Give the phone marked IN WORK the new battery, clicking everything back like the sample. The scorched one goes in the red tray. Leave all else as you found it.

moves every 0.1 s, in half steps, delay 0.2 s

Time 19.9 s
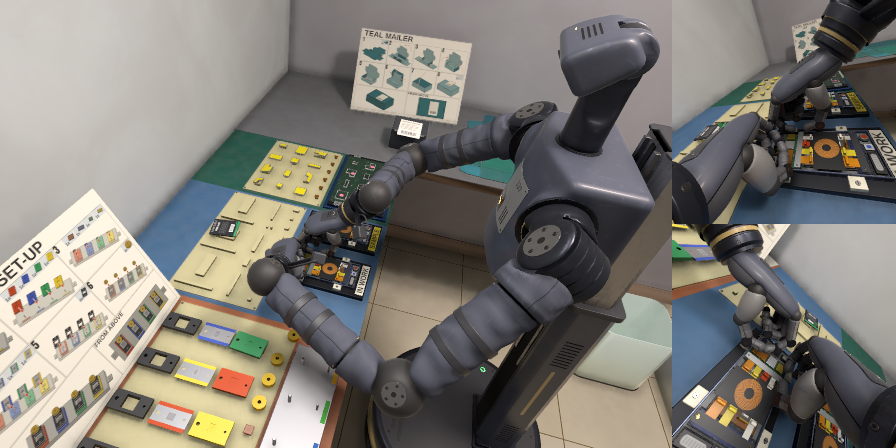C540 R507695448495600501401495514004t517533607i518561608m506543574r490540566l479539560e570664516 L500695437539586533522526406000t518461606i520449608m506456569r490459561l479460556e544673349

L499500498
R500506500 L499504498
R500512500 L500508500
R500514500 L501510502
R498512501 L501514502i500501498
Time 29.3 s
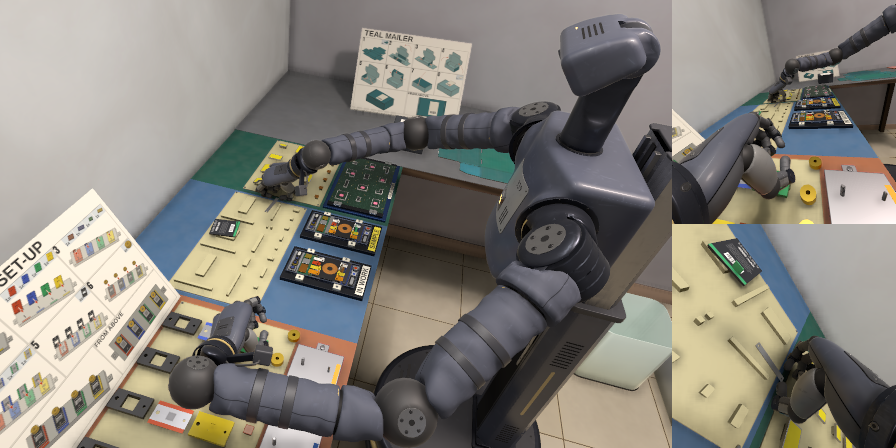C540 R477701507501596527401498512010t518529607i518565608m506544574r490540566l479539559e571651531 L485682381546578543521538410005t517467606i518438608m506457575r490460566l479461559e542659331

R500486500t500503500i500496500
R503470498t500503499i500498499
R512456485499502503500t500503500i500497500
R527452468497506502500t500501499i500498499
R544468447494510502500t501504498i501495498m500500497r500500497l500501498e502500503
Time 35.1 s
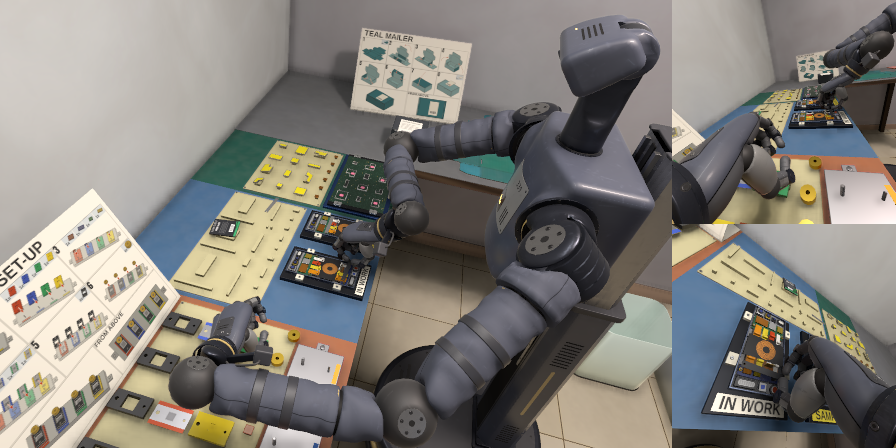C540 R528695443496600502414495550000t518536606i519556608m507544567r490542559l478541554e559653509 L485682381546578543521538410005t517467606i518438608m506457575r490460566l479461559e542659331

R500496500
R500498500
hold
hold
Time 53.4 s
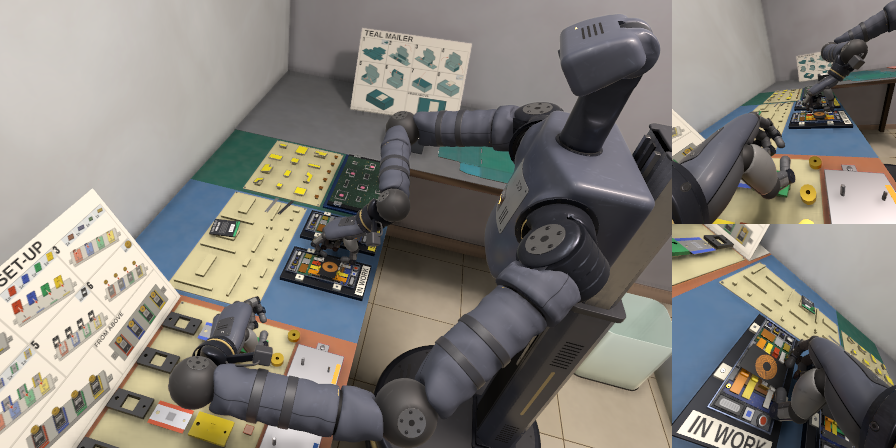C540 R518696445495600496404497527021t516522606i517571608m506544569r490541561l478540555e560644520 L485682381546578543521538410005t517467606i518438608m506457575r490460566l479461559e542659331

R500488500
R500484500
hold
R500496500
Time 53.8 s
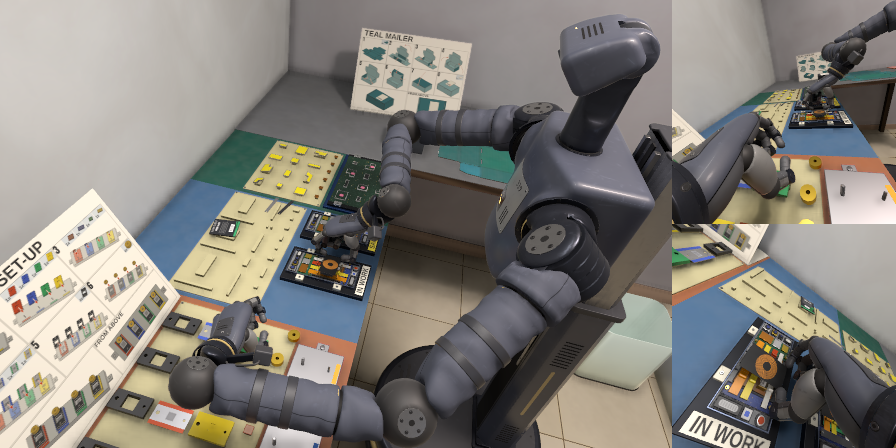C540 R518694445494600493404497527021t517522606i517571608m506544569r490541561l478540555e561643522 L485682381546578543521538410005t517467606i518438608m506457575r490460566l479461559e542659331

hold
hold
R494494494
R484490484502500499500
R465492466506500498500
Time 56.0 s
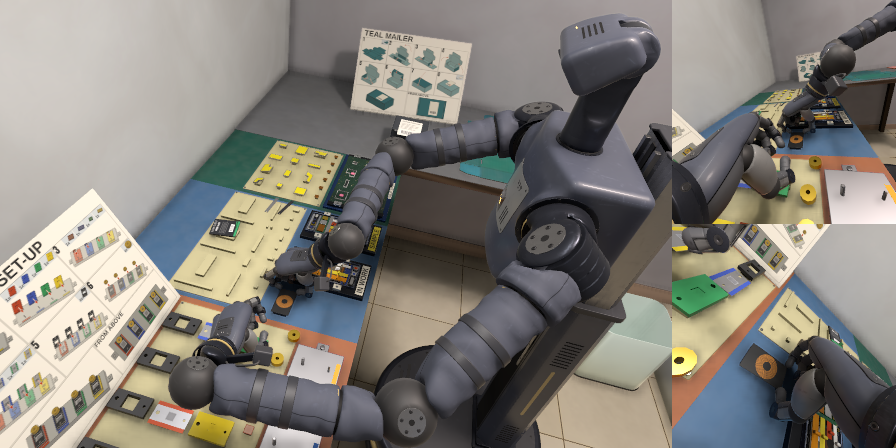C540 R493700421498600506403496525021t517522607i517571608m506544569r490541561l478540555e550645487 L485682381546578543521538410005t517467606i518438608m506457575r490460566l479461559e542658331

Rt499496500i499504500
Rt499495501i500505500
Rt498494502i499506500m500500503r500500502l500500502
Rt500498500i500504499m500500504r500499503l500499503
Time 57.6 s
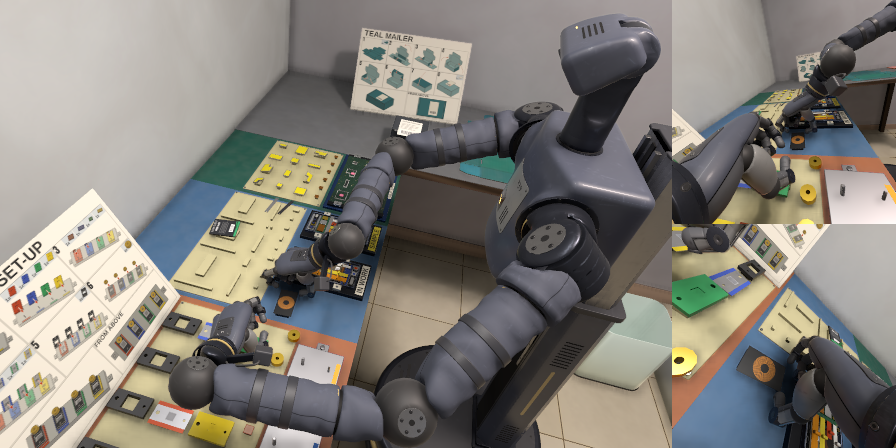C540 R493699421498600506403496525033t515514609i516580610m506544574r490540566l479539560e550645487 L485682381546578543521538410002t517465606i518440608m506457575r490460566l479461559e542658331

R512456507t500499501 L507504532498500501500t500498500i500505500
R534464518497500499500 L512506557495498503500
R556480530496500498500 L516508578492498503500t500503500i500505499
R565492536495500496500e512506557 L521510592492498503500t501498498i501504497m500500499
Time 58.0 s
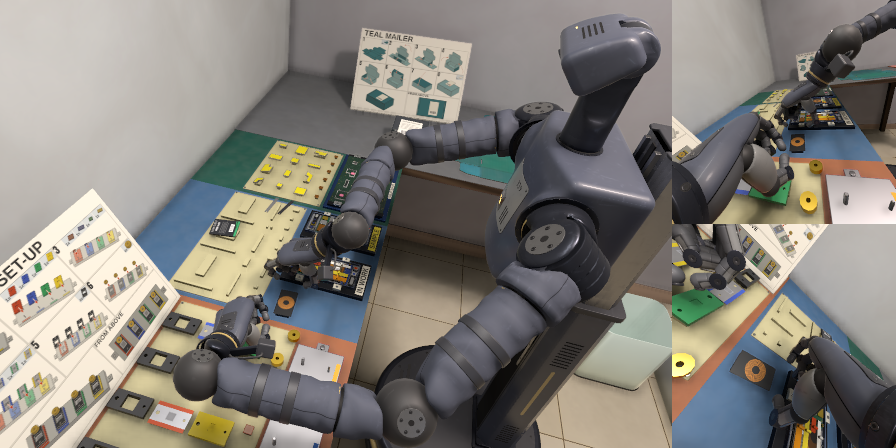C540 R497692422498600505403497525035t515513610i515581611m506544574r490540566l479539560e550642491 L486683388545579542521536409000t517463606i519445608m506457575r490460566l479461559e543661332

R568498537495500496500e513506556 L521512599493498504500t500499500i500502500
R562502531495500496500 L521514599493498504500t500497501
R550504524495500496500 L521512599493498504500t500497501m500500501
R529510514 L521512599493498504500t500496500
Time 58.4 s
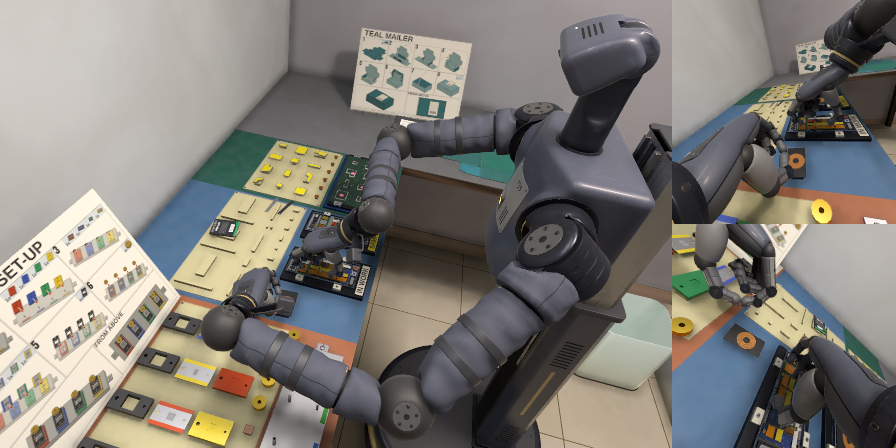C540 R512691431500600500403500525035t515513610i515581611m506544574r490540566l479539560e553644503 L491686412542583537521531407000t518462607i519448608m507457574r490460566l479461559e543666338

R512516507 L521514596493498504500t500499499i500501499
R503514501 L523522585495498503500t501491494i502510493m500500498r500500498l500500499
L523530571497498502500t503483489i504517488m500500497r500500497l500500497
L521532546498498501500t503481488i504517487m500500497r500500497l501500497
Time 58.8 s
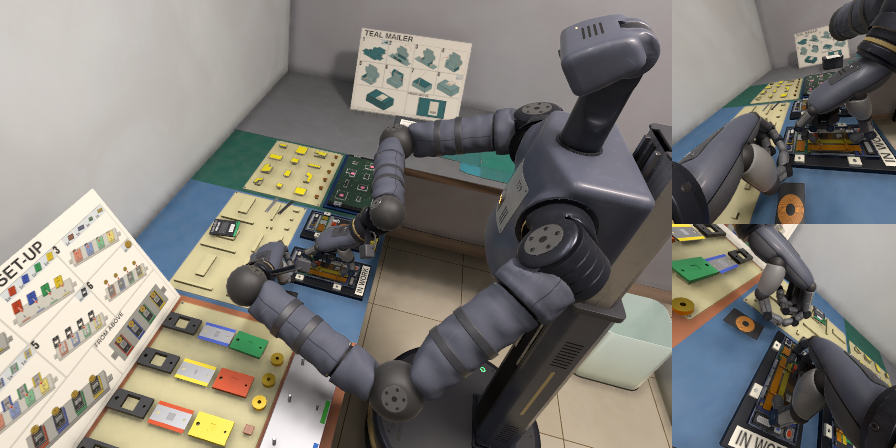C540 R515693432501600500403501525035t515513610i515581611m506544574r490540566l479539560e554646506 L495689430540585533521527406000t518460606i519448607m507457574r490460565l479461559e542670348

L517526525t502486491i502512491m500500497r500500497l501499497
L508514509t502491494i502508494m500500497r500500497l501499498
L502504503t501496497i501504498m500500497r500500497l500499498
Lt500500499i501500500m500500497r500499497l500500498
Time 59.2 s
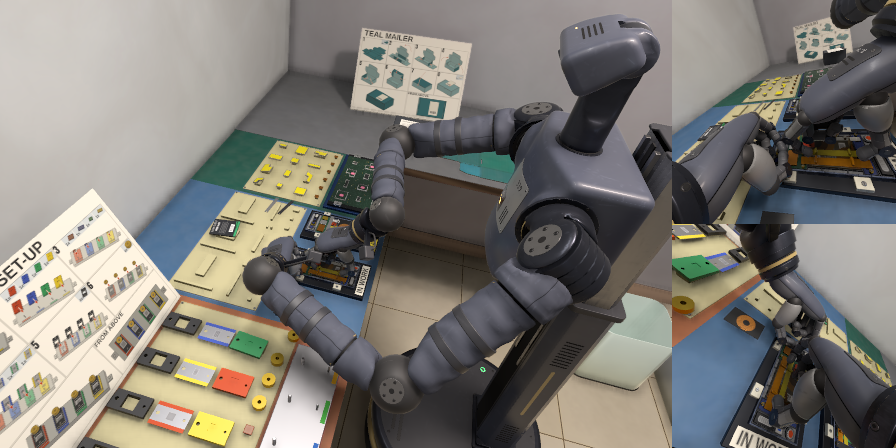C540 R515693432501600500403501525035t515513610i515581611m506544574r490540566l479539560e554646506 L498695437539586533522526406000t517459606i519449607m507457569r490460561l479460555e544673351

L500500500t500500499i500499500m500500497r500499497l500500498
Lt500500499r500499499l500499498
R500504500 L503504498m500499499r500499500l500499500
R500510500 L503510498m500499501r500499501l500500501e502498492
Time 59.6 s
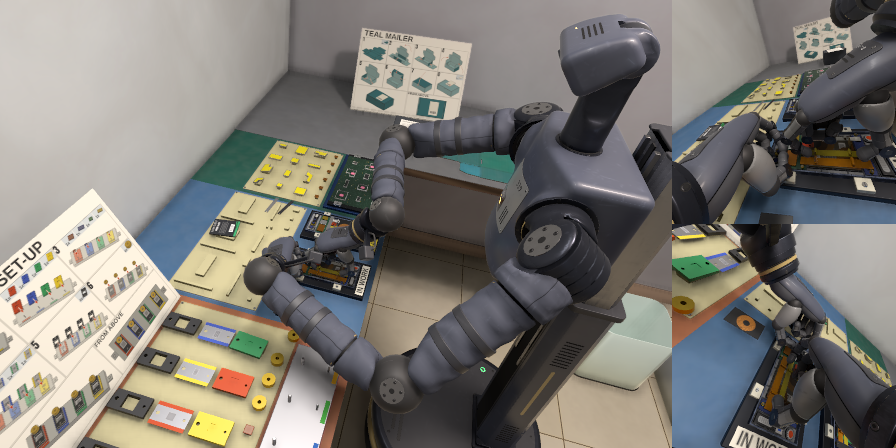C540 R515693432501600500403501525035t515513610i515581611m506544574r490540566l479539560e554646506 L498695437539586533522526406000t517460605i520448607m507457566r490459558l478460553e544673351

R500512500 L502514499t502491495i502508495r500500502l501501502
R500512500 L502516499t503484490i504515489r500500501l501500501
Lt502488493i503512492m500500497r500499497l500499498
Lt500494497i501506496r500499497
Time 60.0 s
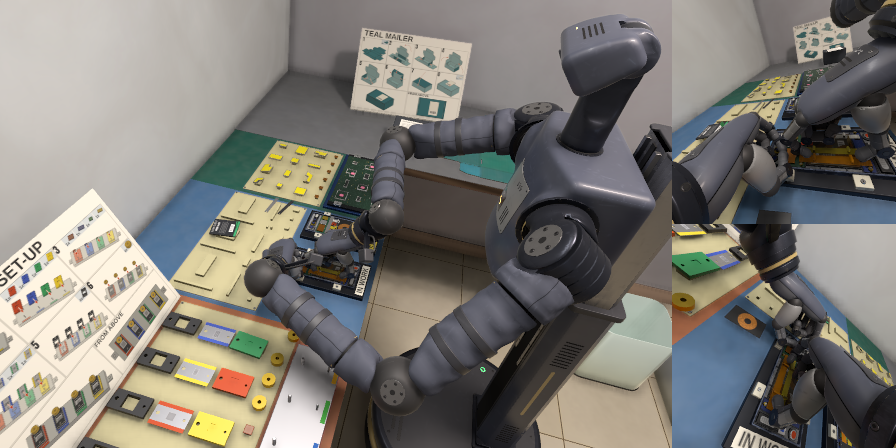C540 R515696432500600500403500525035t515513610i515581611m506544574r490540566l479539560e555647505 L498696437539586533522527406000t518459604i519449606m507456567r490459560l479460554e544672350

Lt500499499i501502499
Ri500499501 Lt499502501i500499501m500500497r500499498l500499498
R500504500t501504497i501495497 Lm500499500r499499500l501500500
R500510500t501505496 Lm500500502r500500502l501501501
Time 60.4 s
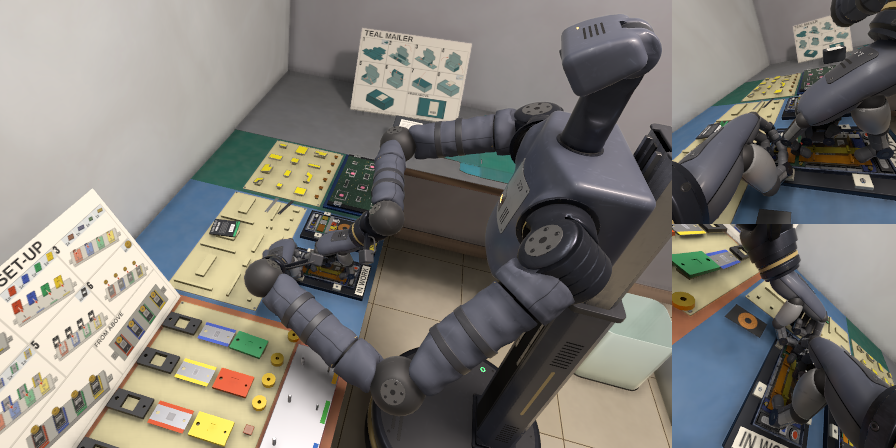C540 R515696432500600500403500525035t515513610i515581611m506544574r490540566l479539560e555647505 L498696437539586533522526406000t518459604i519448607m507456563r490457556l478458551e543672350

R500516500i501495497 L503514501m500500504r500501503l501501503
Rt499500500i500500501
Rt500508500i501491499m500500499r500500498l500500499 Li500501499m500500502r500501502
R500510500t501516498i503482496m500500497r500500497l500500497
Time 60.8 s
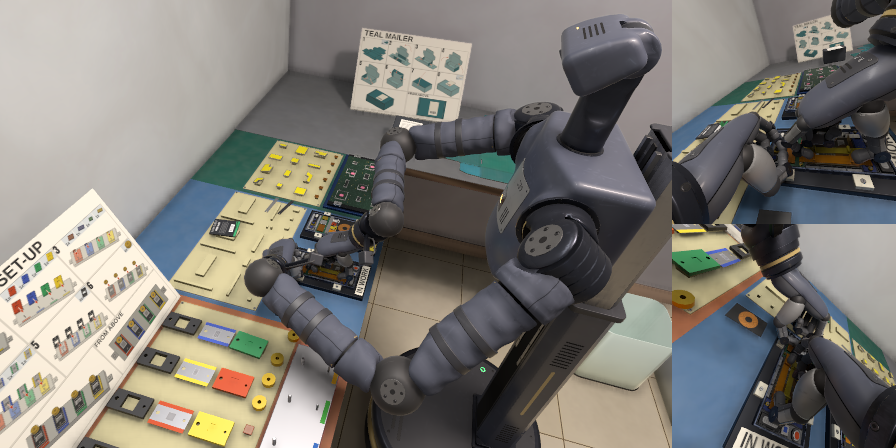C540 R515697432500600500403500525030t516516607i516579608m506544574r490540566l479539560e555648505 L498696437538586533522526406000t518459604i519447608m507456566r490458559l479459554e543672350

Rt502523494i504477492l501500497 Lm500500501l500501501
Rm500500497r500500497
Rt503525492i504476490m500500497r500500497l501501497 Lt500501501
R500504500m500500497
R500498500500500500500m500500497r500500497l500500498
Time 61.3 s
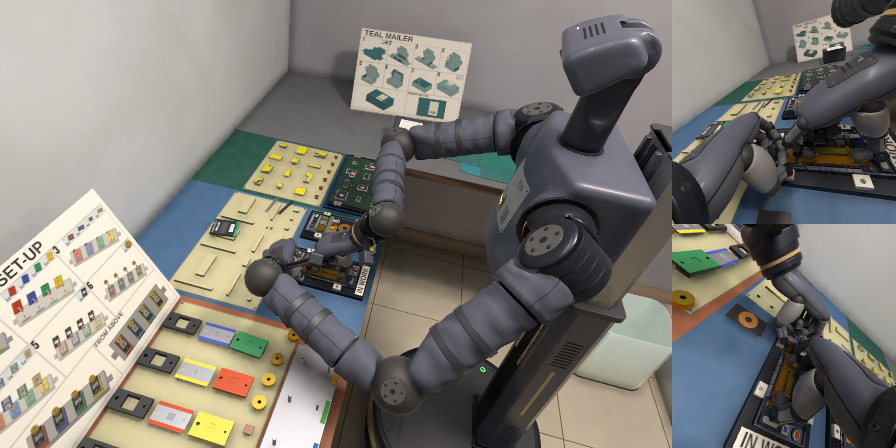C540 R515697432500600500403500525028t516518607i516578608m506544570r491540562l479539557e555648505 L498696437539586533522526406000t518459604i519447607m507456567r490459560l478460555e543672350

R500496500501500502500t502524491m500500497r500500497l500500498
R500496500 Li501502500
R500494500502500503500m500500497r499501498l500501498 Lt499500501
R498492501501500504500
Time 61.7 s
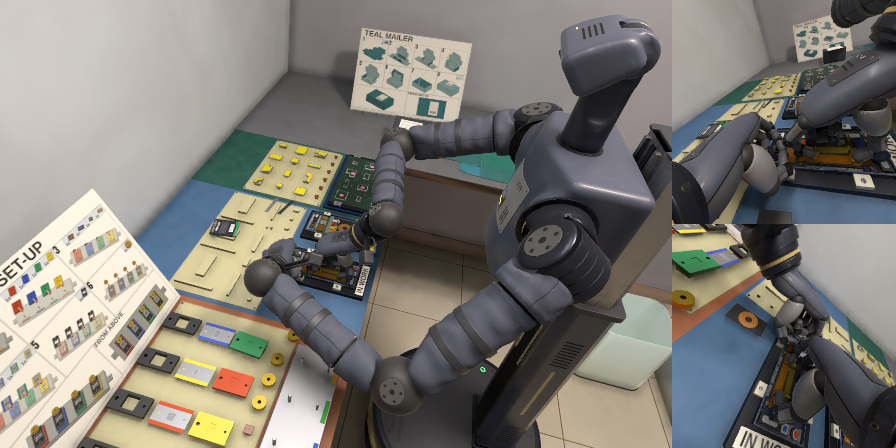C540 R515696432500600500403500525028t517518608i516578608m506544566r491540559l479540553e555648505 L498696437539586533522526406000t519459604i519447607m507456567r490459560l478460555e543672350

R498492501
R498490501i504475488m500501498r500501499l500501499
R498490501502500503500
R498490501
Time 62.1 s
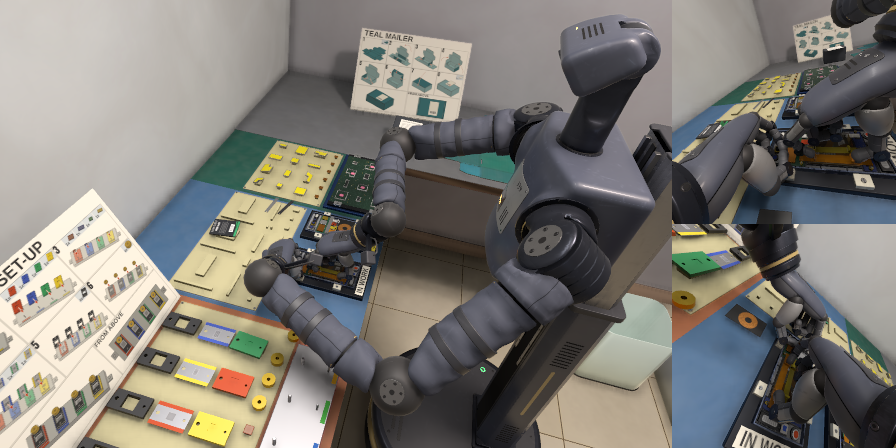C540 R515696432498600500403498525028t517518609i516578609m506544564r490541557l479541552e555648506 L498696437539586533522526406000t519459605i520448608m507456568r490459560l478460555e543672350

R500494500501502502500r500501499
R500498500499502503500
R500498500499500503500
R501498502501500502500
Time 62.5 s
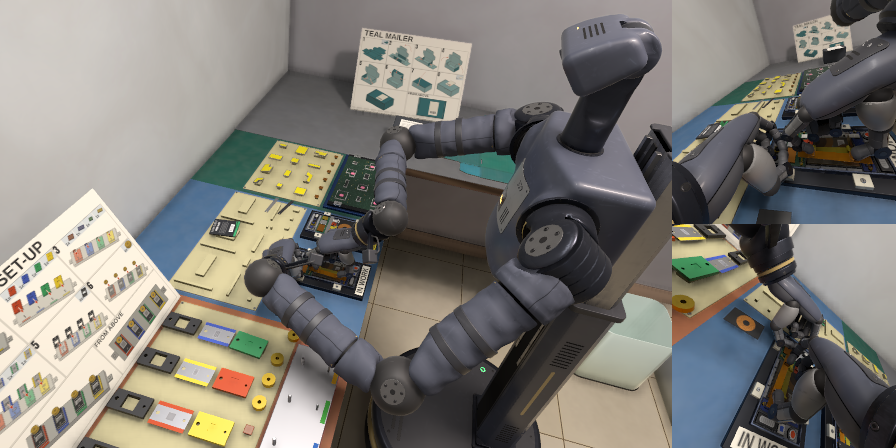C540 R515694432496600501403495526028t518518609i516578609m506545562r490542556l478542551e555647505 L498696437539586533522526406000t519459605i520448608m507456568r490459560l478460555e543672350

R498496501
R498496501
R498498501
hold
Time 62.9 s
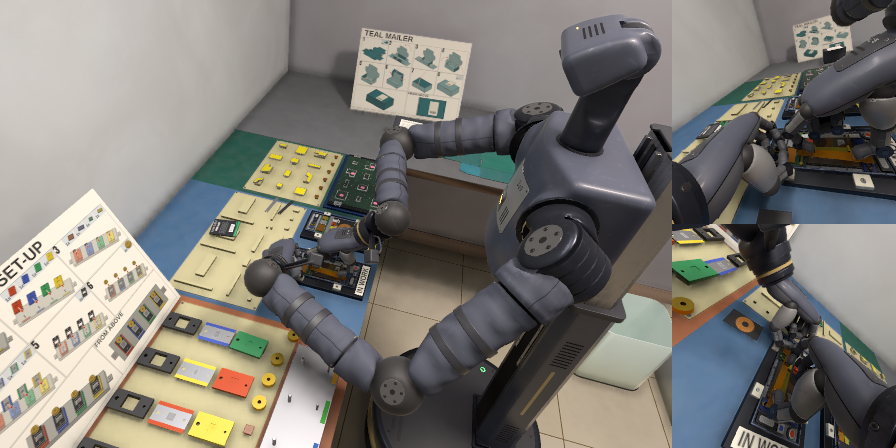C540 R515693432495600501403495525028t518518609i516578609m506545562r490542556l478542551e555647505 L498696437539586533522526406000t519459605i520448608m507456568r490459560l478460555e543672350

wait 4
Rt499523490r500501500
hold
hold
R501492497t499519492i504479492r499501499l500500499e495490496
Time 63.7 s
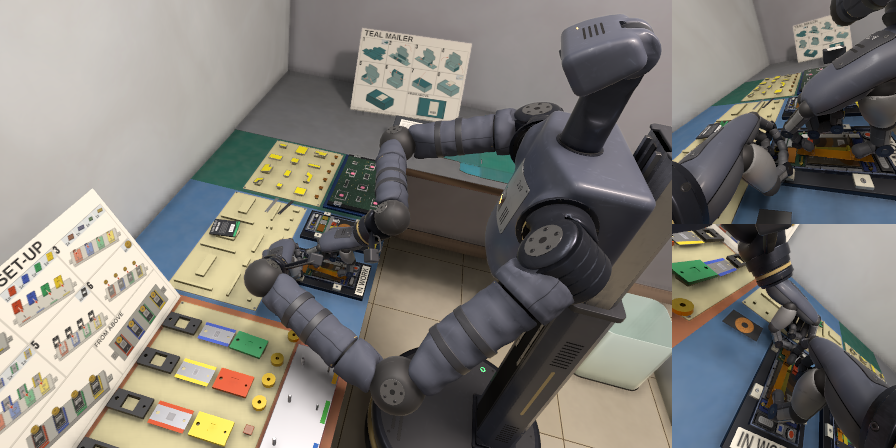C540 R515693432495600501403495526028t518518609i516578609m506545562r490543556l478542551e555647505 L498696437539586533522526406000t519459605i520448608m507456568r490459560l478460555e543672350

R506484487t498514494i503484494
R513488462t498510495i503487495
R521496438499498498500t498508496i501489496
R516500420501496497500t499506497i501491497
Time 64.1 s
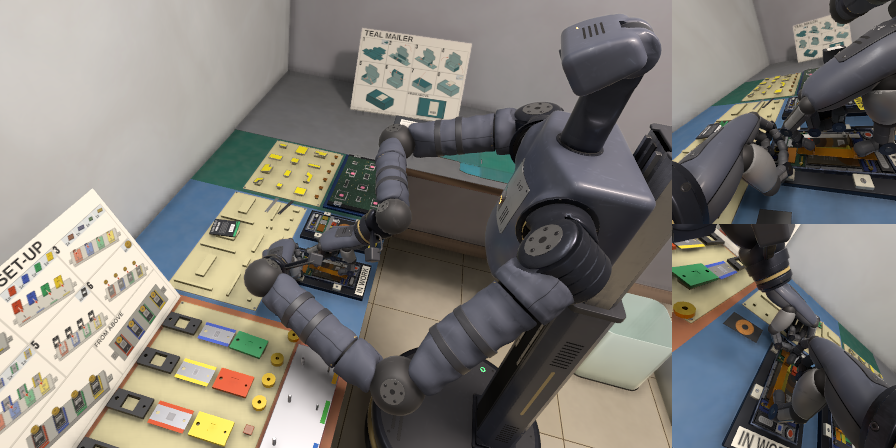C540 R516691430495600501403494526028t516519608i516578609m506545562r490543555l478542550e553646501 L498696437539586533522526406000t519459605i520448608m507456568r490459560l478460555e543672350

R508502411499496496500t499504498i501492497e488500417
R502506410497496495500t499503498e490496417
R500512418498496497500i501493498r500500501l500500501
R500530450499496498500t500503499i500494498m500500501r500499501
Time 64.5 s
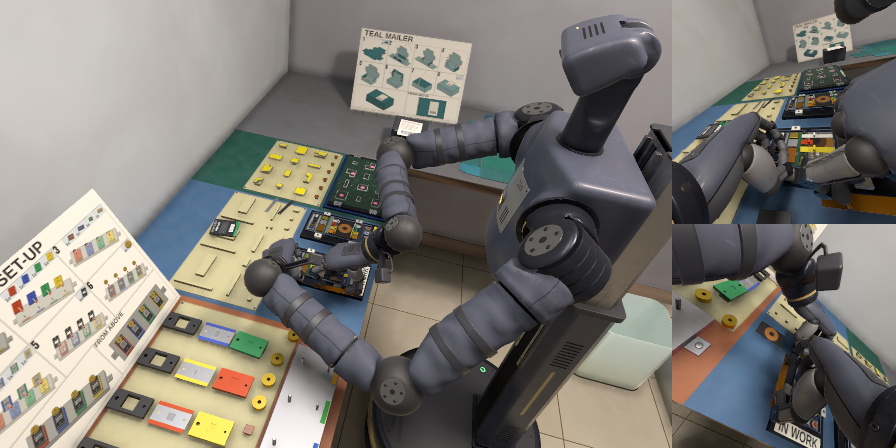C540 R519691411497600501403497523028t515518607i517578609m506545562r489543555l478542550e551646484 L498696437539586533522526406000t519459605i520448608m507456568r490459560l478460555e543672350

R498544482m500500502r500499502l501500502
R497540499t500502499
R499524503i501495499m500499502l501499501e510522501
R501512502m500499502r500499501l501499501
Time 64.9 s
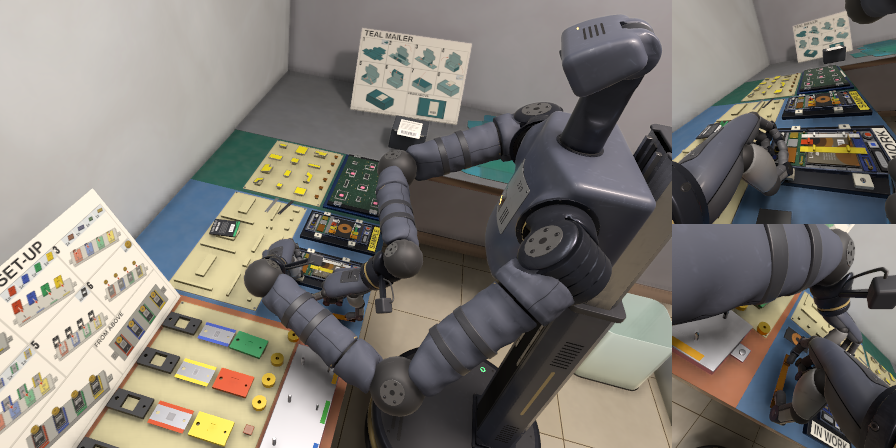C540 R519698402499600500402498521029t515518607i516578608m506545564r490542557l478542552e552650478 L498696437539586533522526406000t519459605i520447608m507456568r490459560l478460555e543672350

Rr500499501
Rl500500501
R498500501
Rt500502499i500497499m500500501r500500501
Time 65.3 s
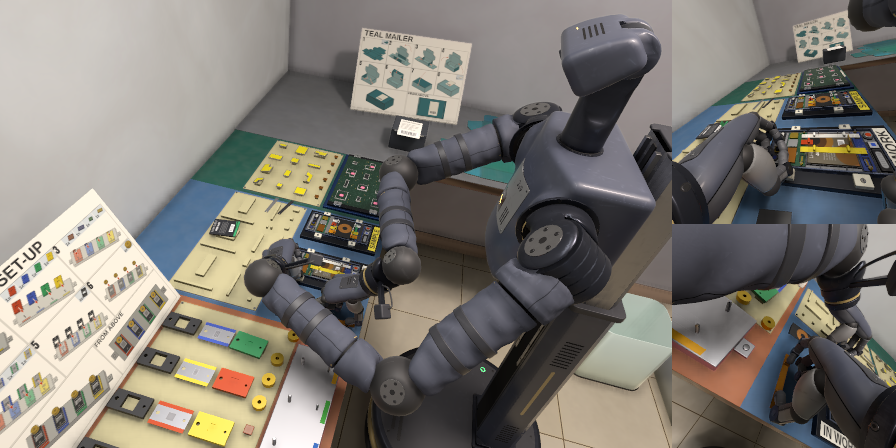C540 R520700402498600500402498521028t515518607i517578608m506544566r490542558l479540553e553652478 L498696437539586533522526406000t519459605i520448608m507456568r490459560l478460555e543672350

Rt500501500i500499500m500500501r500500501
Rt500499500i500501501m500500499r500500499
Rt500498501i500502504m500500499r500500499
Rt499496502i499503505
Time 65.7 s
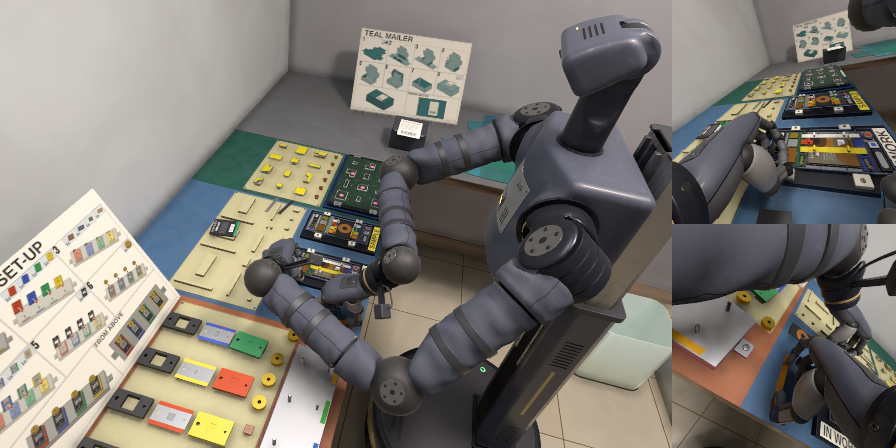C540 R520700402498600500402498521029t515518607i516578608m506544567r490542559l478541554e553652478 L498696437539586533522526406000t519459605i520448608m507456568r490459560l478460555e543672350

hold
Rt499497503m500500502r500500501
hold
Rm500500501
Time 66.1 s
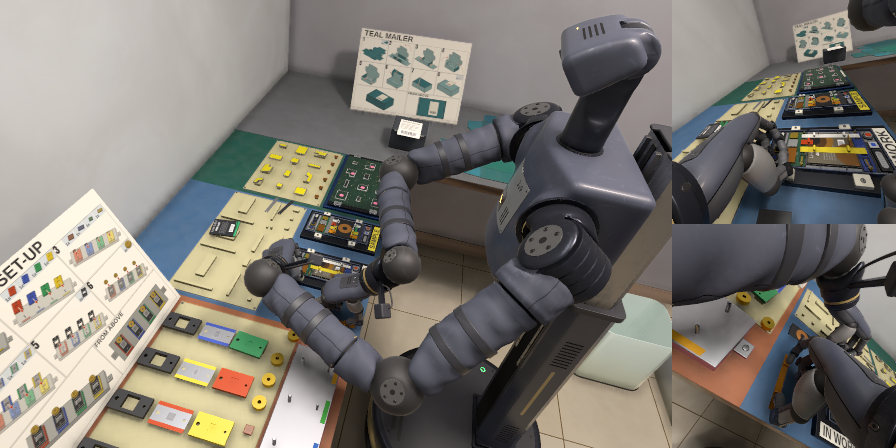C540 R520699402498600500402498521034t514513610i516580613m506544567r490542559l478541554e553652478 L498696437539586533522526406000t518459605i520448608m507456568r490459560l478460555e543672350

Ri500502500l501499500
R498500501
R498496501
R498490501m500500501r500500501l500500501
R498486501i500499499m500500504r500500502l500500502 Li500501499
R498486501t501500500m500500505r500500503l501499503
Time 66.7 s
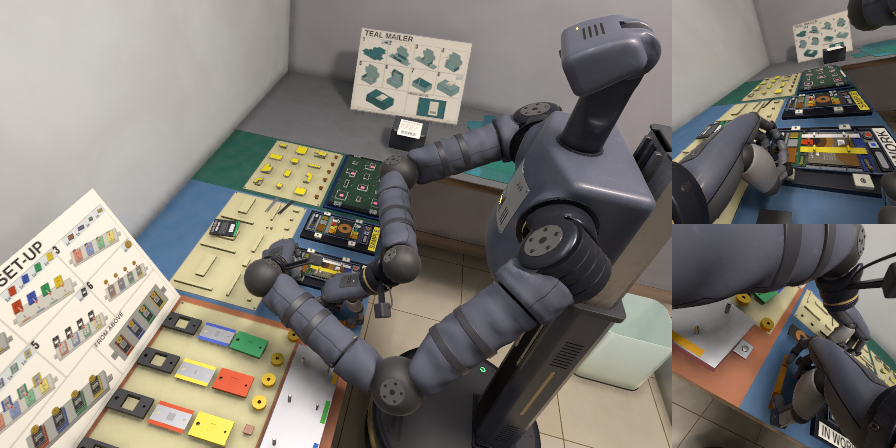C540 R519698402498600500402498521035t514513611i516582613m506544567r490541560l479540554e553651478 L498696437539586533522526406000t519459605i520448608m507456568r490459560l478460555e543672350

R500490500m500500505r500500503l501499503
hold
Ri499500500m500500502r500500502l500500502
Rr500500502
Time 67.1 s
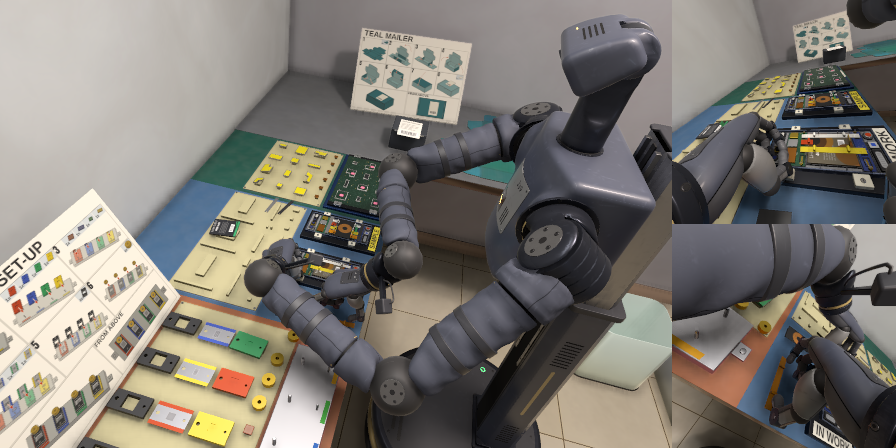C540 R520696402498600500402498521034t515513611i516581612m506544574r490541564l479539558e552651478 L498696437539586533522526406000t519459605i520447608m507456568r490459560l478460555e543672350

R498498501l500500502
R497486502r500499501
R498474508r500499501 Li500502499
R501476540
R501484577
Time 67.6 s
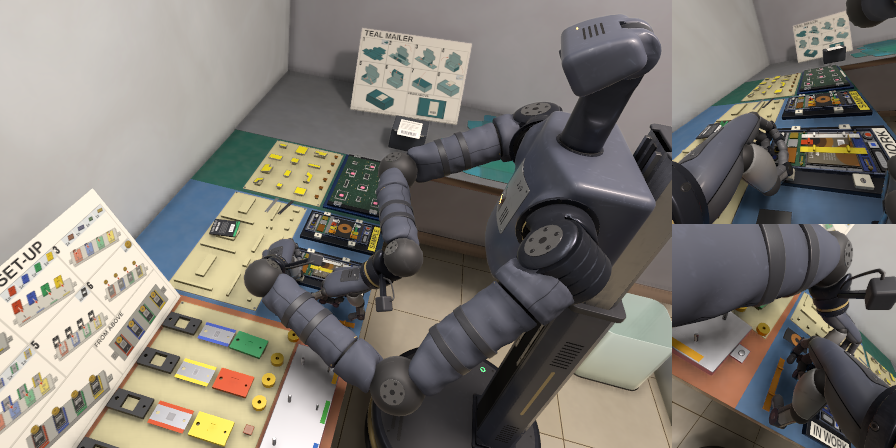C540 R519693403498600500402498521034t515513611i515581612m506544574r490541565l479539560e552649478 L498696437539586533522526406000t519459605i520447608m507456568r490459560l478460555e543672350

R498494598e506494595
R497500603e512492600
R488500597499502496500e517492590
R480502585501504494500e518494574
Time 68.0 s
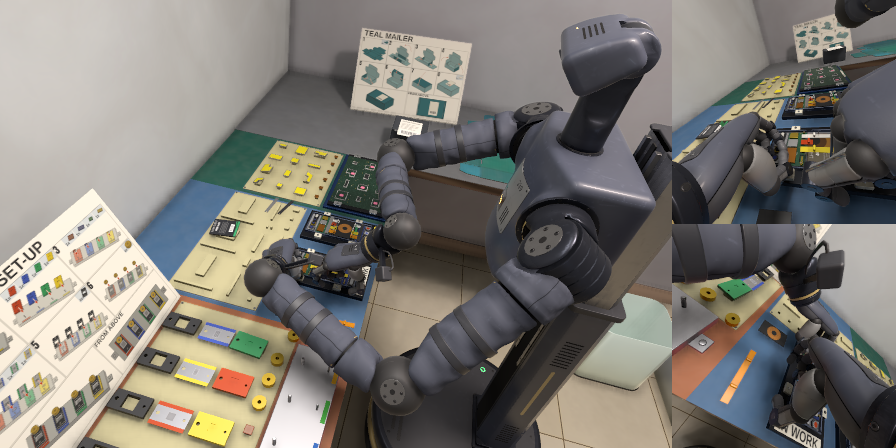C540 R519691422498600500402498521034t515513611i515581612m506544574r490540566l479539560e553648498 L498696437539586533522526406000t519459605i520447608m507456568r490459560l478460555e543672350

R481510558501504497500e515498548
R488518529e510502522
R494514509
hold
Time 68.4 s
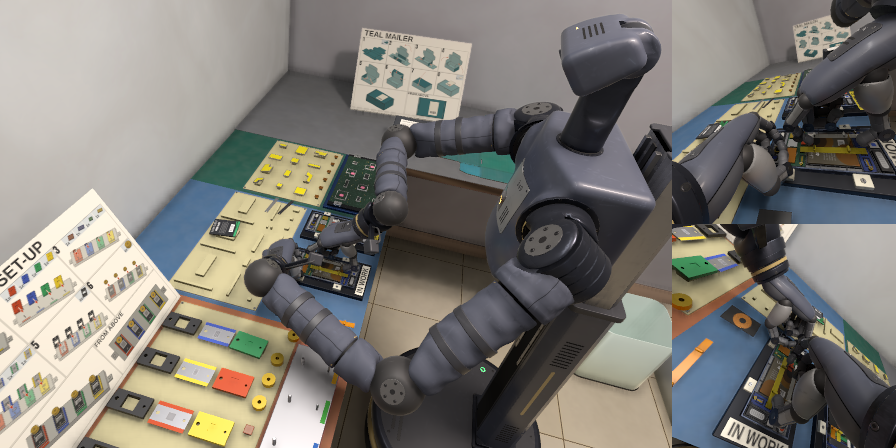C540 R516693435500600499403500523034t515513611i515581612m506544574r490540566l479539560e556648509 L498696437539586533522526406000t519459605i520447608m507456568r490459560l478460555e543672350

hold
hold
R498504501 L501504502499502498500
R498508501501502497500 L500498500496502498500
R500510500 L500498500489506498500t499501500
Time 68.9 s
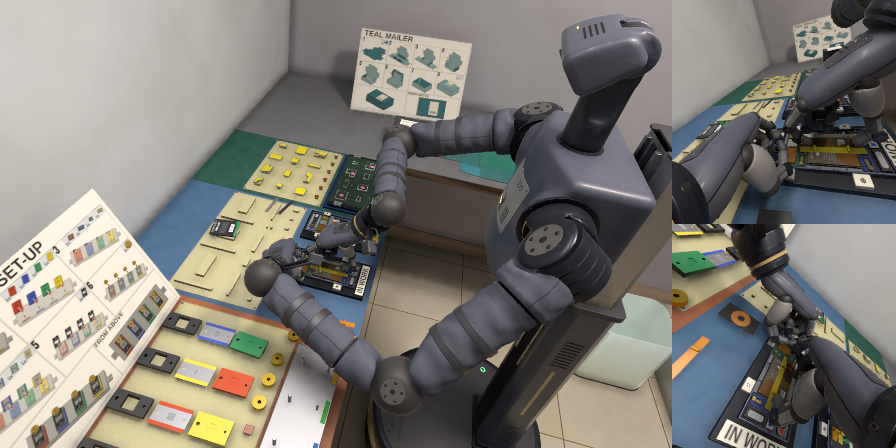C540 R516694435500600500403500523034t515513611i515581612m506544574r490540566l479539560e557648509 L498696437539586532521525406000t518459605i520447608m507456568r490459560l478460555e543672350

R500510500 L503500498482512498500
R500510500 L504500499479514497500
R500508500 L503502501479512497500t500499500
L503508501486508497500t501495498i501504497m500501501
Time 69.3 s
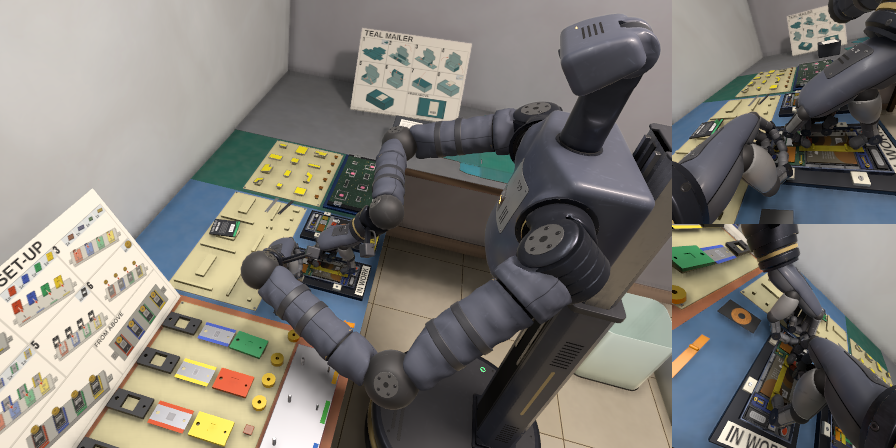C540 R516695435501600500403501524034t515513611i515580611m506544574r490540566l479539560e557649509 L499696436543589518514513402000t517460605i520448607m507456568r490459560l478460555e539668353

Ri500501500 L502512499492504498500t502487493i502512492
Lt501492496i501508495m500500497r500499497l501499498
Lt502486492i503513491
Rt500499500i500501501 Lt502490494i503510493l500499498
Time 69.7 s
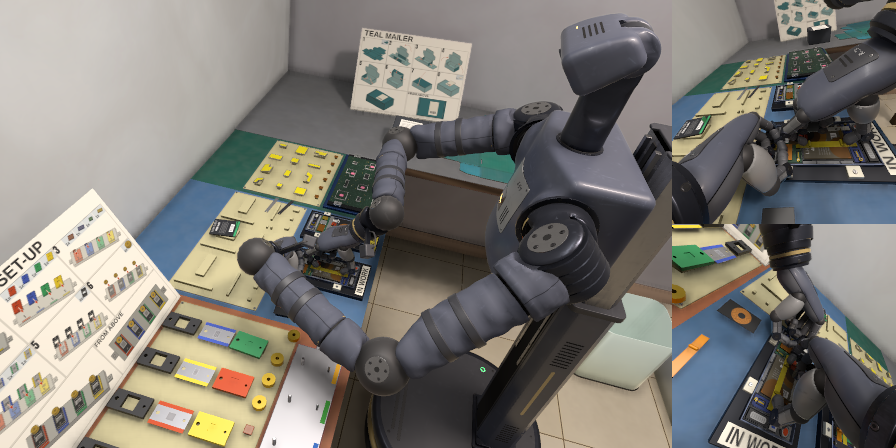C540 R516696435501600500403501524034t515513611i515581611m506544574r490540566l479539560e557649509 L500697436544589510511505401000t518459604i520449607m507457568r490459560l478460555e536666355

R500506500 Lt501495497i502506496m500500497r499499497l500500498
Rt501503496i501496497 Lt500500499i501501499l500499498
R500512500t501505496i501495497 Lt500502501i500499501m500499498l500499498
R500518500 L500506500t500499499i498502499m500500501r500500501l500500501
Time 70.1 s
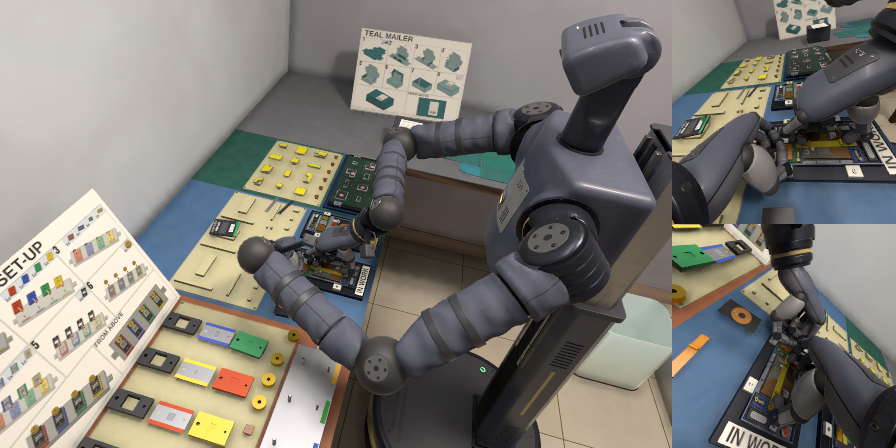C540 R516696435501600500403501524034t515513610i515581611m506544574r490540566l479539560e557649509 L499697436544589509511505401000t518459604i522449606m507456564r490458557l478459552e536666355

R502514499t500499500i501496499 Lt501491495i501510493m500500503r500501503l501501502
Rt500504500m500500499r500500499l500500499 Lt503483489i504517486m500500502r500500502
R500512500m500500498l500501498 Lt503482489i504517487r500499500
Rr500500498 Lm500499498r500499498l500499499
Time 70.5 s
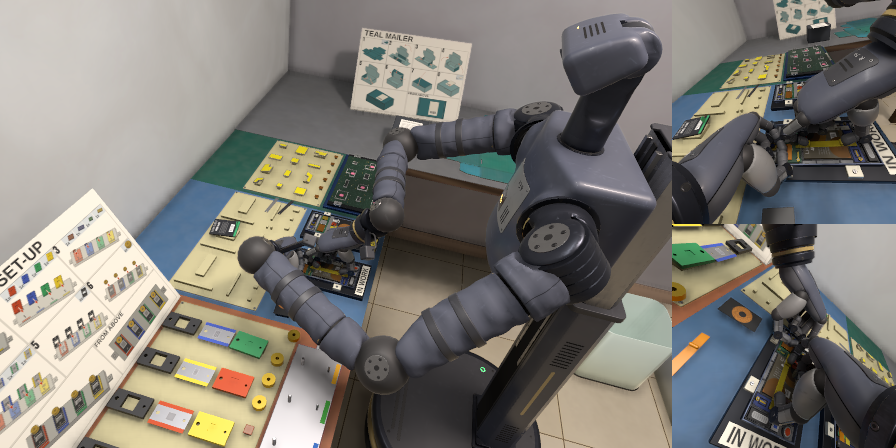C540 R516697435501600500403501524030t516516607i516578607m506544574r490540566l479539560e557650509 L500697436544589509511505401000t518459603i519449606m507456565r490458558l478459552e536666355

Rm500500498 Li504518487
Lt503482488l500499499
R500506500 Lt503481488l500500499
R500500500501500502500
